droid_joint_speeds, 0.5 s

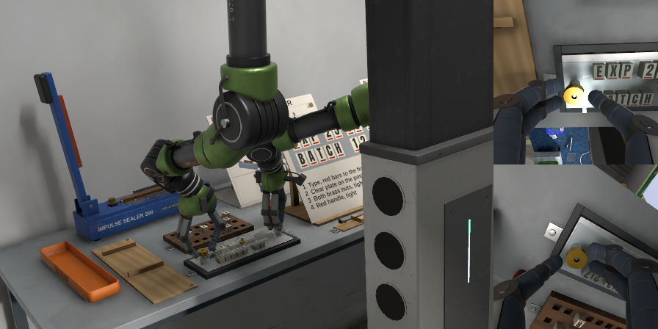R joints -39 3 71 -40 -80 -76, 406 -41 48, -1 1 -100, -56 83 1, 29, tips 0 -24 145, 12 23 147, -12 23 147. L joints 5 -4 78 38 -85 71, 403 182 48, 0 1 -100, -13 -99 -1, 29, tips 0 23 145, 12 -23 146, -12 -22 147. Torso joints 841. Base. Camera -720 778 605, 80 -53 -28, -57 -82 -9

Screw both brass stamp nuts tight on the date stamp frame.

[0.24, -0.25, 0.25, 0.69, 1.14, -2.03, 0.76, 0.000, 0.000, 0.000, 0.000, 0.000, 0.000, 0.000, 0.000, 0.000, -0.20, -0.25, 0.22, -0.39, 1.18, 1.73, 0.78, 0.000, 0.000, 0.000, 0.000, 0.000, 0.000, 0.000, 0.000, 0.000, 0.000, 0.000, 0.000, 0.000]
